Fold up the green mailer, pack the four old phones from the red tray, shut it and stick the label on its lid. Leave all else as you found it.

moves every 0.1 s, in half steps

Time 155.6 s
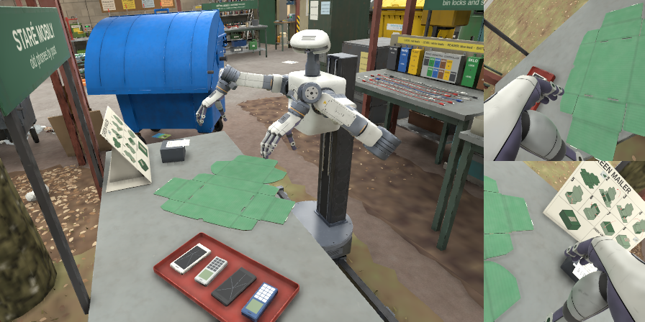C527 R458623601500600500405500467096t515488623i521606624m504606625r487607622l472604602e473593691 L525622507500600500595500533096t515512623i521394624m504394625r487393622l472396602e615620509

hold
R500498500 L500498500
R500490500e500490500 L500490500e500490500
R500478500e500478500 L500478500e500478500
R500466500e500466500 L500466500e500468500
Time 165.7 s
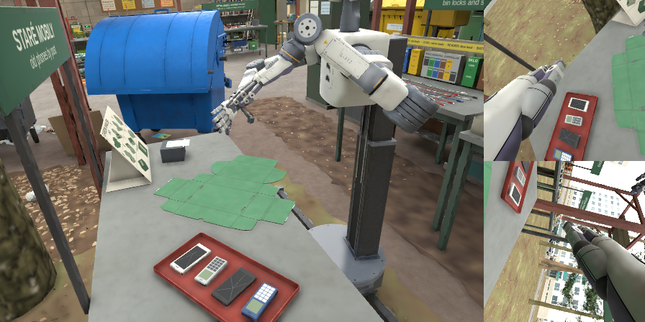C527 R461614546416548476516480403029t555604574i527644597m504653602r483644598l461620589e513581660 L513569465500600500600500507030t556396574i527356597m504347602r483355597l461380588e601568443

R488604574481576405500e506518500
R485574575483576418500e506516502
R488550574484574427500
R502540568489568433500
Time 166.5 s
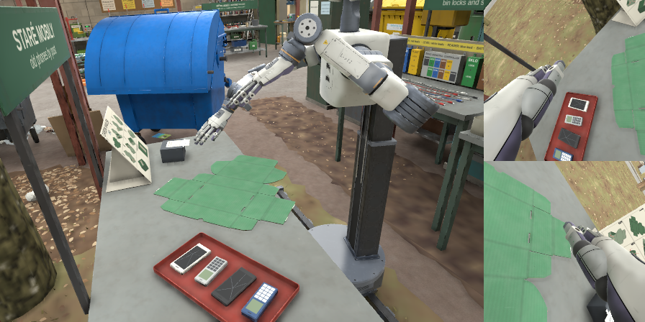C527 R466637573494599510419501441029t555604574i527644597m504653602r483644598l461620589e516587662 L513569465500600500600500507030t556396574i527356597m504347602r483355597l461380588e601568443

R530514529499532464500
R526510522499526470500
R520506515501518477500
R513502511501512485500
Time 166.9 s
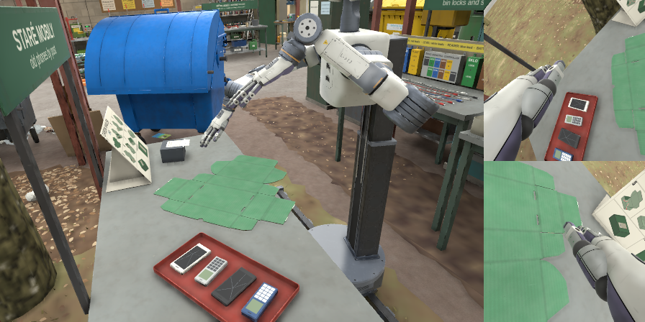C527 R473639578516598509412519456029t555604574i527644597m504653602r483644598l461620589e516588662 L513569465500600500600500507030t556396574i527356597m504347602r483355597l461379588e601568443

R509500505501506492500
hold
R500500500
R500500500500500500500
R500500500
R492506497 L504510501
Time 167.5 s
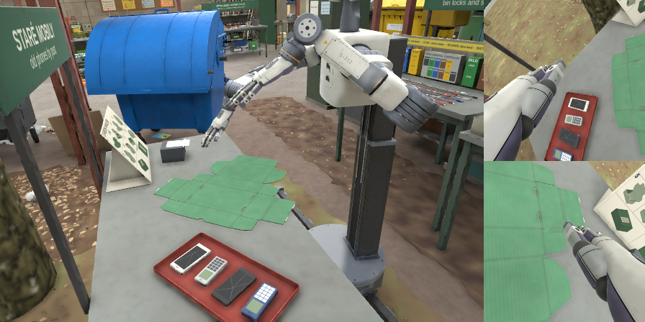C527 R473639578519598509412521457029t555604574i527644597m504653602r483644598l461620589e516588662 L513569465500600500600500507030t556396574i527356597m504347602r483355597l461379588e601568443

R464526488 L516544503499504496500
R440548478 L530580504500510494500
R435566474 L535596503500512494500
R443576475 L535598503499510491500
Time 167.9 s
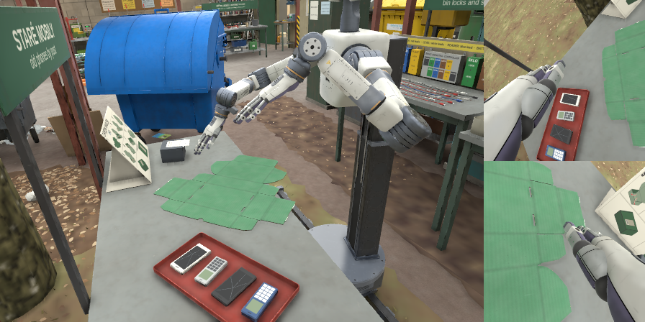C527 R465645575519598509412521457029t555604574i527644597m504653602r483644598l461620589e515591654 L518580466503600500600497503030t556396574i527356597m504347602r483355597l461379588e601586447

R453584478 L536596506499510491500
R460578482 L537596508499512491500e543572540
R476548490 L537596508499512491500e552564541
R491516497 L536596506498510493500
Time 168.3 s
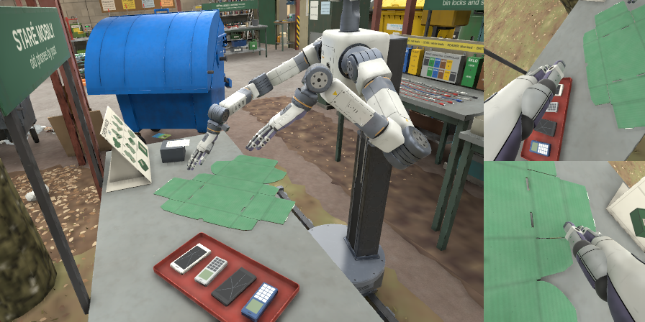C527 R456662571520598509412522457029t555604574i527644597m504653602r483644598l461620589e516595643 L525600467509600499599491495030t556396574i527356597m504347602r483355597l461379588e610602456

L536596506498510493500
L533594507499512491500
L533596507501512492500
L532598506500510494500
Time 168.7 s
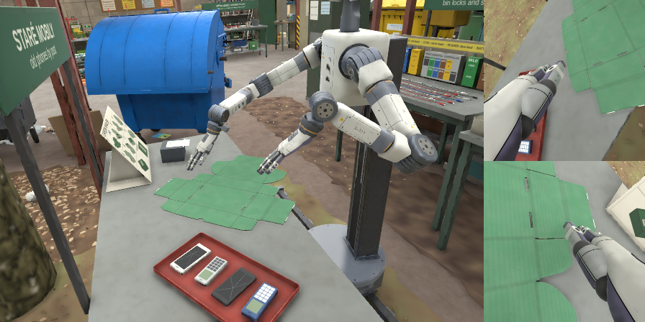C527 R455662571519598509412521457029t555604574i527644597m504653602r483644598l461620589e516596643 L534623468515599497598485486030t556396574i527356597m504347602r483355597l461379588e621611465

L528598505498510493500
L521598507498510493500
L508600509499508496500
L490602509499504496500l500501500
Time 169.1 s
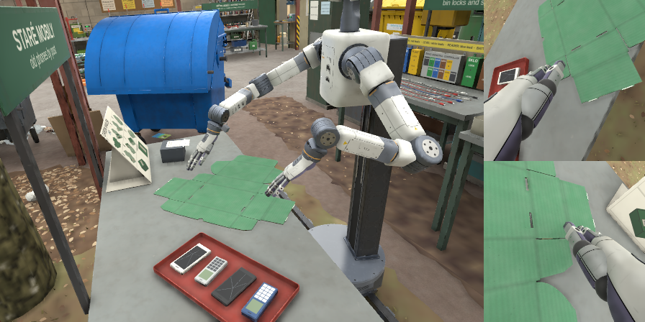C527 R455662571519598509412521457029t555604574i527644597m504653602r483644598l461620589e516596643 L539642470519598496596480480030t556396574i527356597m504347602r483355597l461379588e629615473

L469600511501502498500
L458588511500502500500
L472552507l499496495
hold
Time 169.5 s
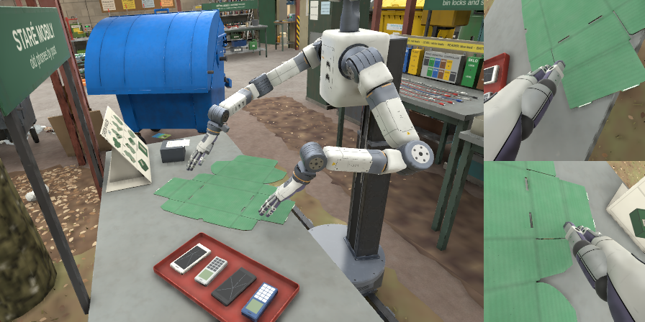C527 R455662571519598509412521457029t555604574i527644597m504653602r483644598l461620589e517596643 L533662472521598495595478478030t556396574i527356597m504347602r483355597l461382591e625620476

L500498500l499496495
L500498500
R500506500 L500506500
R499526502 L501526496
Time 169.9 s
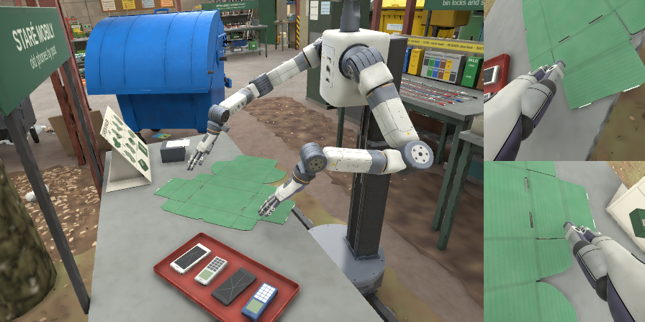C527 R455662571519598509412521457029t555604574i527644597m504653602r483644598l461620589e517596643 L532662472520598495595479478030t556396574i527356597m504347602r483355597l461380588e625620476

R498546506 L504544495
R501550504 L504550495499500502500
R501544503 L501544498
R503538499 L499536502
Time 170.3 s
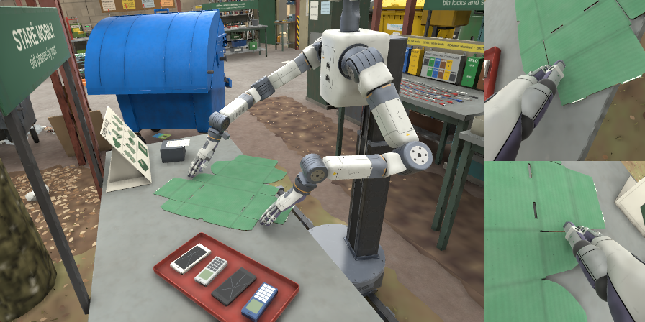C527 R455672572519598509412521457029t555604574i527644597m504653602r483644598l461620589e519599640 L533672471520598495595479478030t556396574i527356597m504347602r483355597l461380588e626622479

R501530498 L499528504e497512516
R501518498 L499518502
Ri500501499m501499502 Li500499499
Ri500501499 Li500499499m501503504
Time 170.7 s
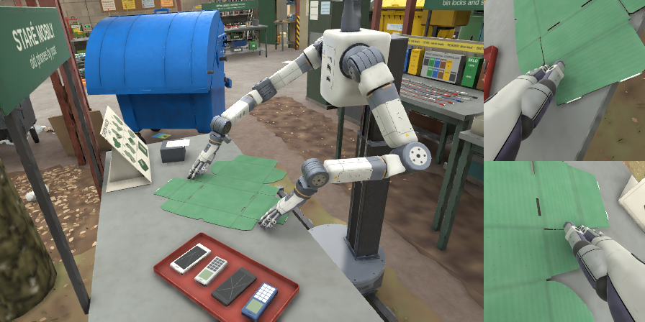C527 R455675571517598508412519457031t555604574i527644596m503656598r483644598l461620589e520601639 L533675471518598495596482478031t556396574i527356596m504344599r483355597l461380588e626623481

Rm502498503 Lm501504505
Ri500499501m502496506 L499506502i500501501
R504502495m502495506 L497500508i500500499
R506496489m502494508 L495496515i500500499m501505506
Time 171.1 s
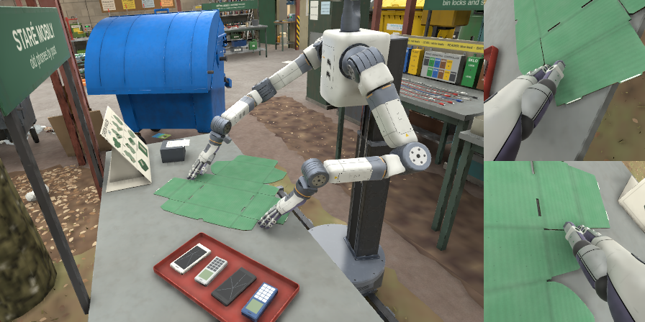C527 R455675571517598508411518457032t555604574i527644596m503657598r483644598l461620589e520601639 L532675472517598495596482478031t556396574i527356596m503345600r483355597l461380588e626623481

R508494484i500498501m502494507 L491492520i500501501
R508492484i500499500m503494506e493490489 L497490520m502505505
R504494482m503494506e494490485 L513494517501504496500
R500498481m503496504l500503496e497492478 L530498517501510498500
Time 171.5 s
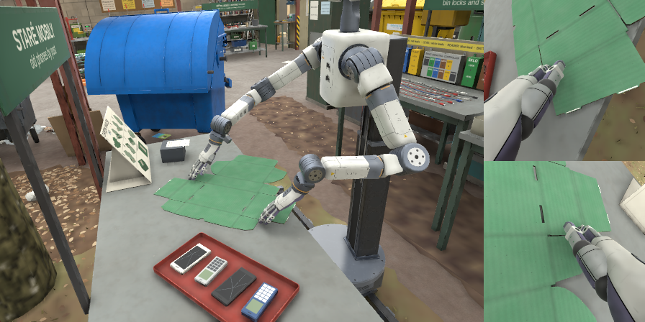C527 R456673568518598509411520458029t555604574i527643597m504652603r483644598l461620589e519600637 L532673476519598495595480477028t556396574i527357597m504349605r483355597l461379588e626624481

R499500478 L544500521501514498500
R498502476m503498502 L550502527501516498500m502499500
R499502472l499502497 L552502532501516498500m502499499
R499502470m503499501 L553502537501516498500m503499499
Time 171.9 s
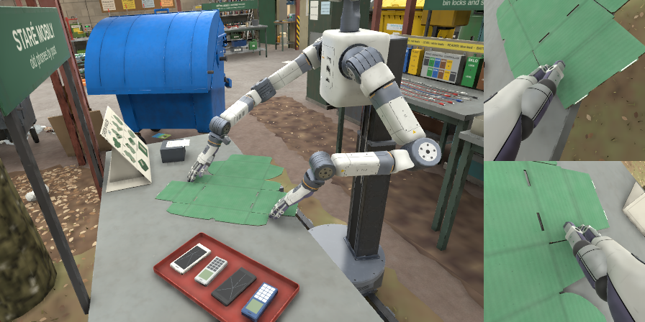C527 R456673563518598509411520458029t555604574i527643597m503652603r483644598l461621588e519599631 L541673480519598493593480469028t556396574i527357597m503349605r483355597l461379588e636620483

R502502469m504499502 L554502541501518498500
R504502470501496498500e498488468 L554502546501518498500m503498498
R506500470m504498502e497484472 L553502550499518497500m502498498
R508500471500496500500m503497503e498488474 L549502550499516497500m501498497
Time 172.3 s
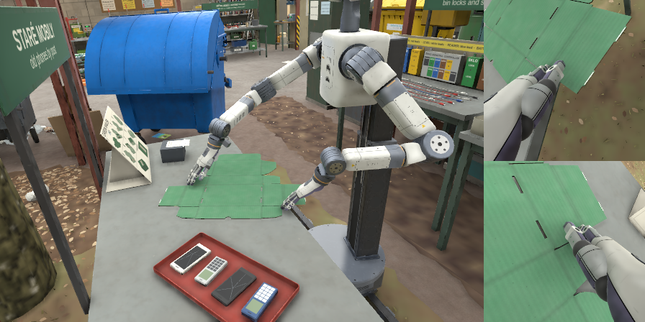C527 R456673556518598509412520457029t555604574i527643597m505653603r483644598l460620588e518597625 L554673491518598491588480457029t556396574i527357597m505348603r483355597l461379588e646615486

R510502472500496500500 L543500553500516500500m501498498
R513502475501494498500m503499501 L540500551500514500500m501498498
R514502477501494498500 L536502550501514498500
R513502479m502499501 L529502546501512498500
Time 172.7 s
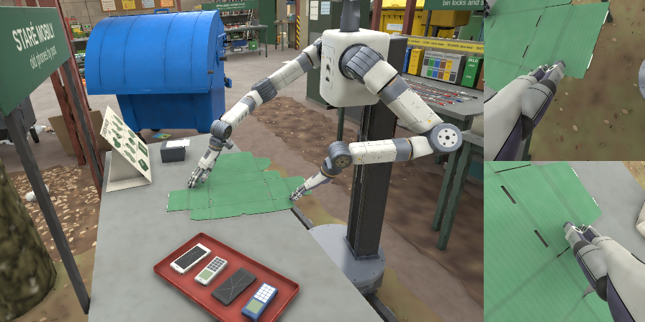C527 R459673551518598510413520454029t555604574i527643597m506653602r483644598l460620588e519596621 L563673501517598489583480448030t556396574i527357597m506346601r482355597l461379588e653611490

R512502483500496500500m501499501 L524500542501510498500m500500499e517496518
R508500488m500499501 L518500534500508500500m499500499
R506500494 L509500518m499500500
L503500505500502500500m499500501
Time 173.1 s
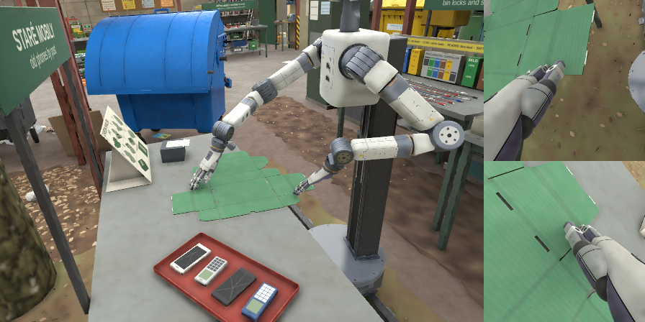C527 R460673548518598510414520453029t555604574i527643597m506653602r483644598l460620588e520597619 L566673508516598488580480443030t556396574i527357597m505346600r483355597l461379588e657610493

Rm499499501 Lm499501501
Lm499501501
R503494505500498500500 L496494501502502501500l500501500
R517472518497496501500 L478472501504508501500
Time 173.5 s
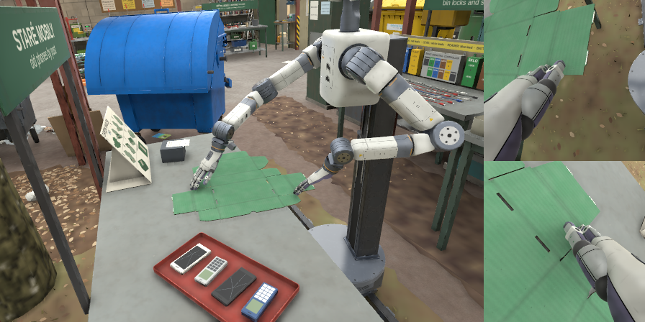C527 R461673548518598510414520452029t555604574i527643597m505653602r483644598l460620588e519597620 L566673508516598488579480442029t556396574i527357597m504346601r483355597l461379588e656610492

R537458536494492504500m499500500 L457454502507514504500
R561474558491488508500 L435470505512522508500l499496495
R579502573488486511500e512520641 L417498508516528510500e415534450
R585518579488486511500m500501499 L408512509516530510500e404538459
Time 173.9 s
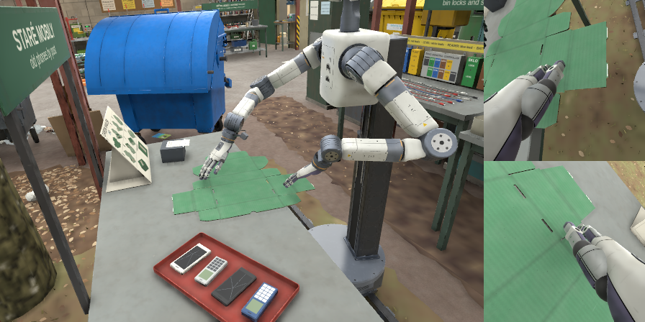C527 R472668559511599505417512445029t555604574i527643596m504653603r483644598l460620588e518599645 L553667510509599494570489429029t556396574i527357597m504346601r483355597l461380589e644614482

R588520578488484511500 L404512510515532511500e401536469
R588518578485484512500 L403512512517532512500e398532476
R586518577485484512500 L404512514517530512500e397532486
R583518579488484511500 L402512515517530512500e393532498
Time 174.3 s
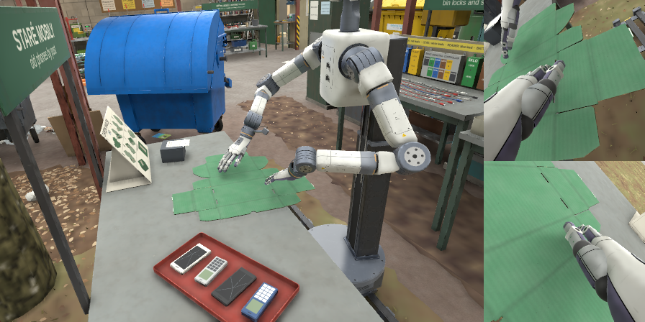C527 R487671573502600497423500437029t555604574i527643596m504653602r483644598l460621588e529603672 L535670512502600503554502416029t556396574i527357597m504346602r482355597l461379588e622621477

R582518576488484511500 L401514517515530511500e392530508
R581520574485484512500 L401518519515530511500e389528517
R581520574485484512500 L411524521515528511500e396522526
R581520574487484513500 L440540516510518508500
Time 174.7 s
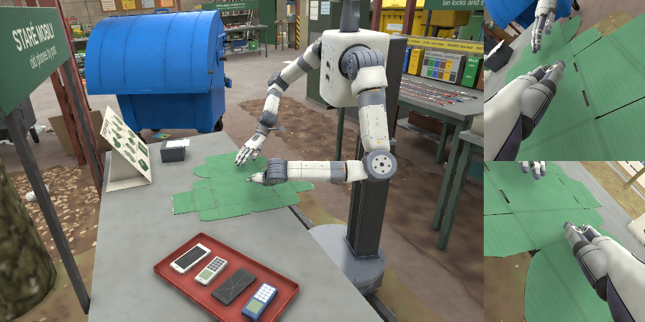C527 R506675591493599485433484428029t555604574i527643596m504653602r483644598l460621588e545604692 L512674517496599517531517407029t556396574i527357597m504346602r482355597l461379588e599627479

R579518573487484513500 L471556505505508504500
R579518573487484513500 L497562491
R576516570487484513500 L504554480
R566516560488486511500 L506534483
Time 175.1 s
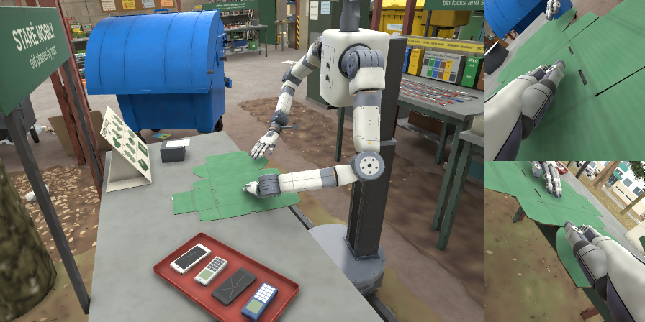C527 R521678604486596476442473423029t555604574i527643596m504653602r483644598l460621588e567602707 L508684516495598520527520406030t556396574i527357597m504345600r482355597l461379588e593629483

R559516551490488509500 Lm500503504
R550518544491490508500 Lm500504505
R546522539491490508500
R543528536489490509500 Li500504505m500505507r500504504l499498497
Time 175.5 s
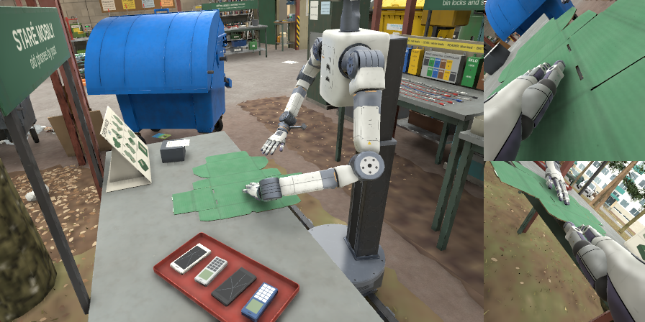C527 R534682616482592466453462421029t555604574i527643596m504653602r483644598l460621588e587602711 L508686515493597521527523406033t556396574i527354593m504342596r482352594l461379587e594629484

R538536532489492509500 Li500505506m500506507r500504505
R515562511484496511500e571558452 Lm500506508r500505506l499498496
R489584484481498513500e538586424 Li500506506m500507508l500500499
R458574454482500509500 Li500506507m501508509r500506506l500501500
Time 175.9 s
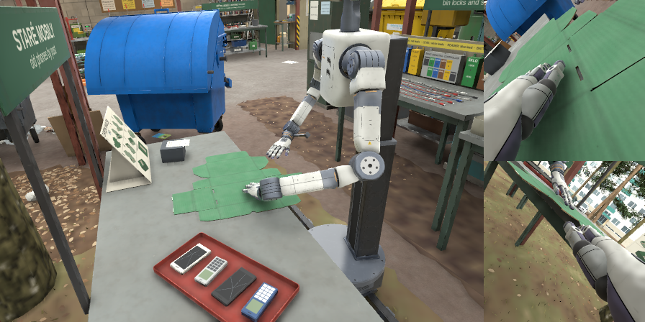C527 R537694618476586455460449424029t555604574i527643596m504653602r483644598l460621588e603614701 L508686516493597522527523407033t556396574i527354594m504343597r482353595l460379588e594629484

R436542434490500505500 Li500506507m501508510r500506507
R424512424495500503500 Lm501510511r500506506l500497496
R426492426 Li500506507m500510511r500506506l500496494
R452468454503500499500 Lm500511511l499496494
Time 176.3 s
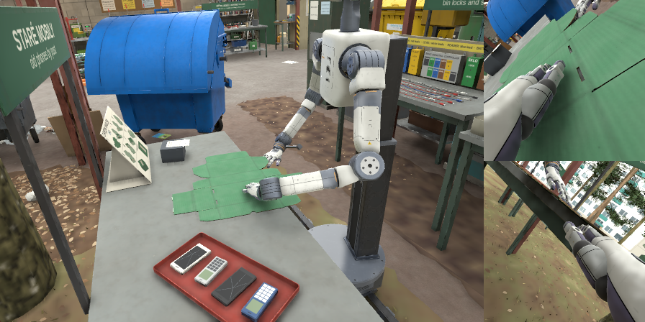C527 R523699603474583450461444427029t555604574i527643596m504653602r483644598l460621588e592625690 L508685516493597522527523407031t556396574i527356596m504344599r483355597l461380589e594629484

R481448481507500498500 Lr500506506l499497496
R492444491508500496500 Li499506506m500511511r499505506
R485448482508500496500 Lm500511511l500501500
R475456473510498495500
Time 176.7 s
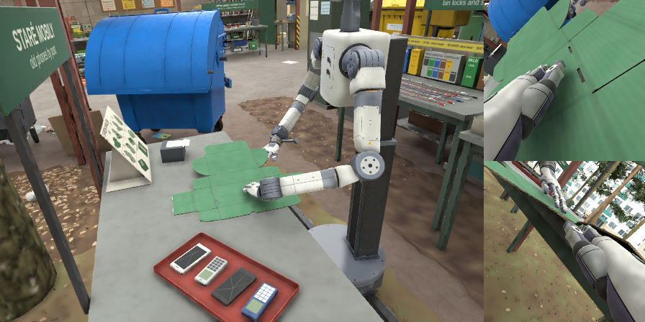C527 R520688600476586454460448424029t555604574i527643597m504652603r483644598l460621588e583619696 L508685516492597523527524407030t556396574i526357597m504346600r482356598l461380588e594629484

R469460466511498493500i500501500 Lm501511511l500498497
R469460466513496492500m500502498 Li500505505m501511511r500504505
R475456468513494492500 Lm501511512r500504504l499496495
R476454464515492492500m500502497
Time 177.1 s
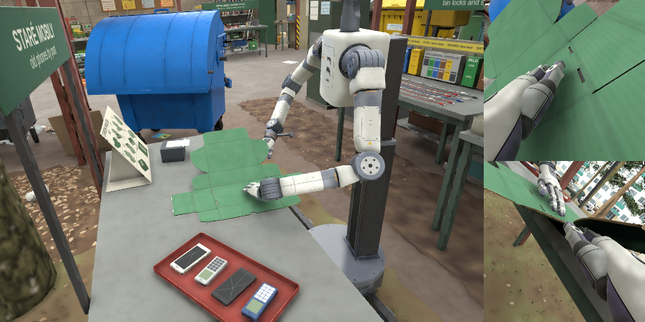C527 R515681594480590461460457420028t555604574i527641600m504652603r483644598l460621588e559608699 L508685515492597523527524407029t556396574i526357597m504346601r482356599l461380589e594629484

R478454459518490491500i500502498m500502497e375424475
R477454450520488490500i500504496e372418455 Lr501503503
R478458440523488489500i501504495e366408429 Lm501511511
R479468449522490491500i501506492e388414426
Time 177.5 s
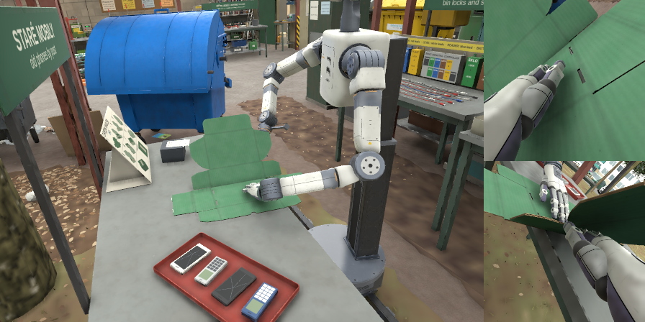C527 R511671585490596474463472411029t555604574i525642599m504654601r483644598l460621588e533591690 L508685515492597523527524407029t556396574i527358598m504346602r482356599l461380588e594629484

R487484470i502504495m500500501 Li500504505r500502503
Lr501502502
R497502495503498499500i499502496m500498502 Li500504504
Ri499500499 Li500503504r501502502
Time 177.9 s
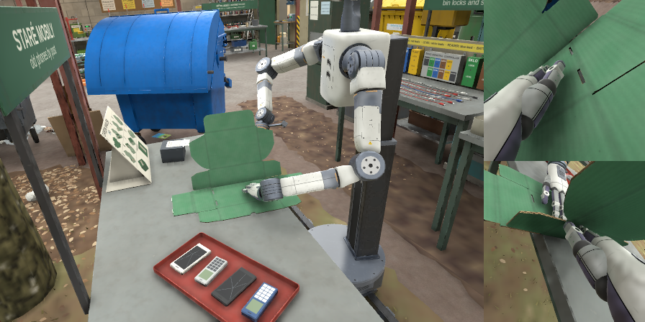C527 R509669583492598479465478409030t555604574i527644596m504654602r483644598l460621588e526585685 L508685515492597523528525407029t556396574i526358598m504346602r482357599l461380588e594629484

Ri499499499 Lr501501501
Ri500502496 Li500503503m501511510
R494498481508498496500i500503495 Li500506506
R485484457518492491500i500503494 Li501503502r501501501
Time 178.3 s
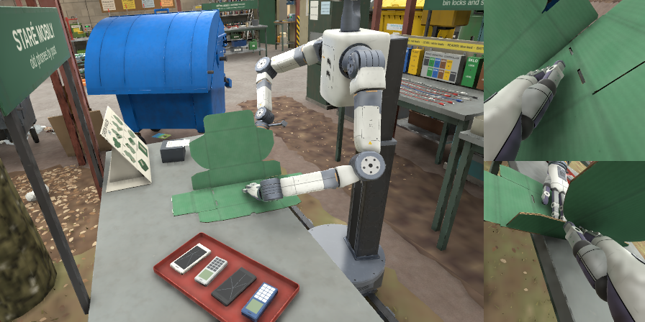C527 R509668582493598480466479408029t555604574i527643597m504653602r483644598l460621588e524583684 L508685515492597523528525407028t556396574i526358599m504347602r482357599l461379588e594629484

R478474434529488489500i499502495 Li501502501m502511510
R481476426536488487500i498502495 Li501501500m502511510r500499499
R490484429538494487500 Li501501499m502510510
R500496437535498491500i496501496l500499500e468406331 Li501501499r499499499
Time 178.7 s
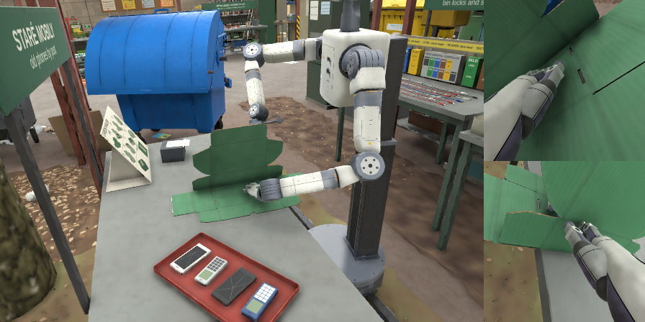C527 R507663570501600501473501404030t555604574i529646592m504653602r483644598l460621588e508560654 L508685515492597524528525407029t556396574i526358599m504347602r483356598l461379588e594629484

R507502449526500492500i496500498e489438363 Li501501499m502512511
R506504470i498499502l500502497e498472423 Li501502499m502511511
R504502499503504499500i500498505e500510506 Li501501499
R508500532493510502500i501498505e503552590 Li501501498m502512512e501502496
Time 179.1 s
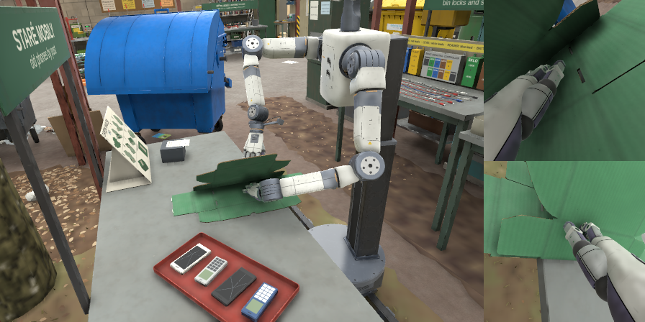C527 R508663565504599512472513405030t555604574i525645593m504653602r483644598l461620589e507553640 L508685515492597523528524407030t556396574i527357596m504346600r482355597l460379588e594629484

R514498553489514502500i501498504e513564618 Li501502500
R520496553491516501500l499503496
R526500542497516501500i501500500 Li500501500m502513514
R526502530500514500500i501499502 Li500501501m502513514
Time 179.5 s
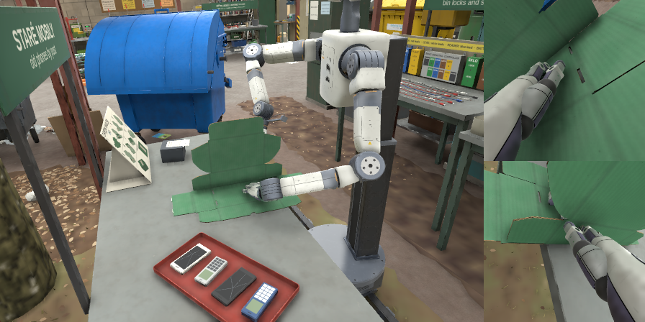C527 R511663574503600506462507408029t555604574i526643597m504653602r483644598l461620589e510564661 L508685515492597523528524407029t556396574i528358595m504346600r482355597l460379588e594630483

R524506523500512500500i502499502 Li500501502m502514514r500501501
R522508522500510500500
R523512520500510500500i502500500 Lr500502502
R525520519497510501500 Li499501502
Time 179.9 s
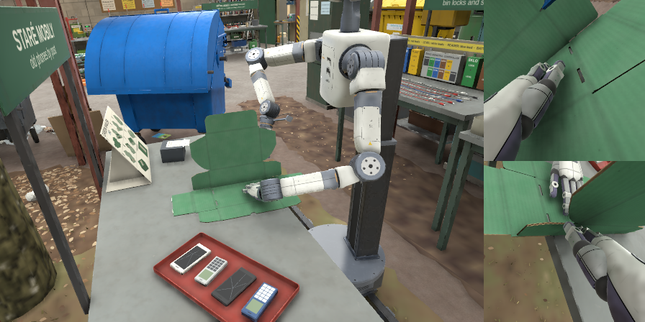C527 R517664580503600506453506412029t555604574i527642599m504653602r483644598l461621588e513570669 L508685515492597523528524407029t556396574i527358596m504346601r482355597l460379588e594630483

R536532518492510504500 Li499500501m502513513
R546544520487508508500i501501499 Li499501502
R562540517490510505500i500501499e546578539 L503500505i499501503
R580514512503518497500e527556507 L501468517
